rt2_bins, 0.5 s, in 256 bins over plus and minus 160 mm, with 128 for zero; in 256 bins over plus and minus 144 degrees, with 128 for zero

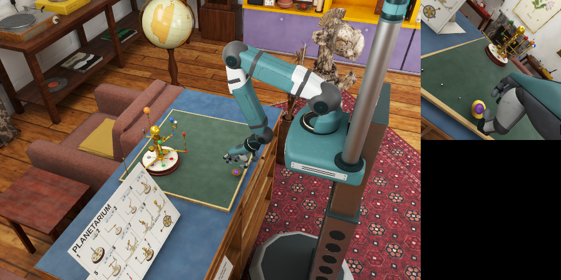R 375 1 75, 0 0 -100, 100 -4 0, 20, tips 17 23 107, 17 71 108, 6 43 74. Base. Camera 12 1090 1241, 30 -69 -66, -93 -37 -4

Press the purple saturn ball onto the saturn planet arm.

0 128 128 98 128 128 128 204 128 128 128 128 128 128 128 128 128 128 128 128
